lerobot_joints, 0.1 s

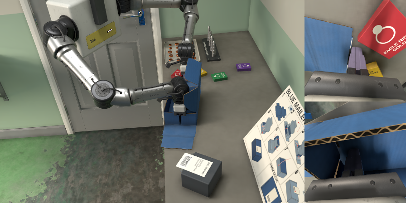R joints 59 14 -70 68 57 -88 24, 599 -70 836, 1 -1 -100, -43 90 -1, 0. L joints 80 48 -114 111 71 -64 94, 438 238 832, 0 0 -100, -43 90 0, 0. Torso joints 360. Base. Camera 1242 -997 1776, -53 61 -59, 80 59 -11
{"right_j1.pos": 58.5, "right_j2.pos": 14.0, "right_j3.pos": -69.8, "right_j4.pos": 68.0, "right_j5.pos": 56.8, "right_j6.pos": -88.3, "right_j7.pos": 23.8, "right_grip.pos": 0, "left_j1.pos": 80.2, "left_j2.pos": 48.1, "left_j3.pos": -114.4, "left_j4.pos": 110.9, "left_j5.pos": 71.1, "left_j6.pos": -63.7, "left_j7.pos": 94.2, "left_grip.pos": 0, "t1.pos": 360.0, "forward.pos": 0.0, "left.pos": 0.0, "turn_left.pos": 0.0}

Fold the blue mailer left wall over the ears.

{"right_j1.pos": 57.7, "right_j2.pos": 13.6, "right_j3.pos": -69.6, "right_j4.pos": 66.3, "right_j5.pos": 58.1, "right_j6.pos": -87.6, "right_j7.pos": 22.1, "right_grip.pos": 0, "left_j1.pos": 80.1, "left_j2.pos": 47.1, "left_j3.pos": -114.0, "left_j4.pos": 110.3, "left_j5.pos": 71.4, "left_j6.pos": -63.8, "left_j7.pos": 94.4, "left_grip.pos": 0, "t1.pos": 358.8, "forward.pos": 0.1, "left.pos": 0.1, "turn_left.pos": 0.0}
